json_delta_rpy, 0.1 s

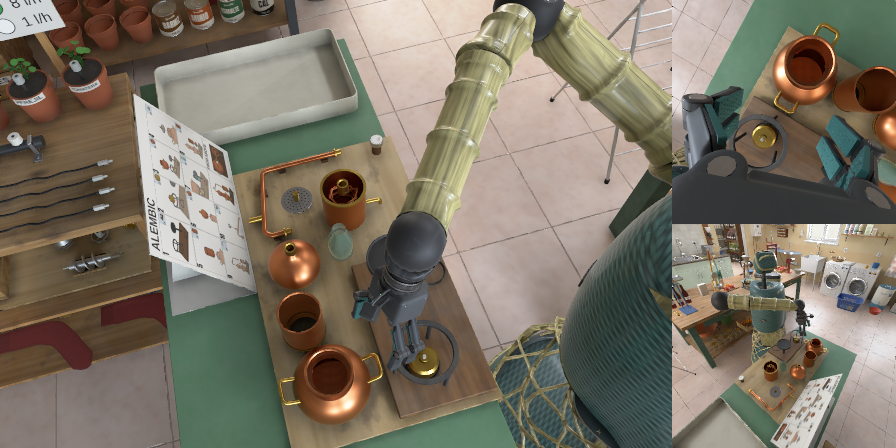R 406 382 986, -1 34 -94, 94 -31 -13, 102. Camera 197 649 1903, 39 -36 -85, -75 -66 -6

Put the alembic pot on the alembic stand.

{"arm": {"position": {"x": 6.2, "y": 6.5, "z": 1.0}, "rotation": {"roll": 1.8, "pitch": -0.1, "yaw": 3.6}, "grip": 1.00}}
